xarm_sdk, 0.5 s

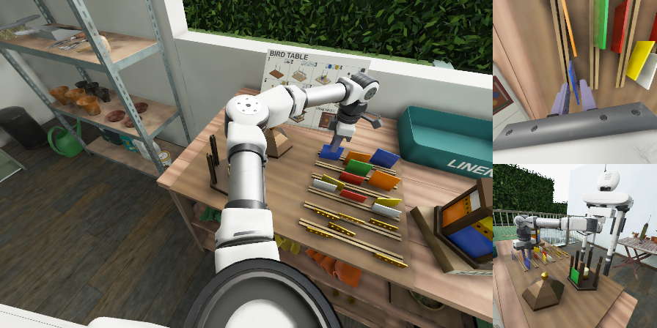R 814 -205 84, 0 0 -100, -100 9 0, 20. Base. Camera 247 14 577, 65 12 -75, 18 -98 0
arm.set_servo_cartesian([814.4, -204.9, 83.7, -179.9, 0.1, -95.4])
arm.set_gripper_position(157)
base.move(0.0, 0.0, 0.0)

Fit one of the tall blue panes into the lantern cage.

arm.set_servo_cartesian([814.4, -205.0, 88.2, -179.9, 0.1, -95.4])
arm.set_gripper_position(2)
base.move(-0.1, -0.2, 0.0)
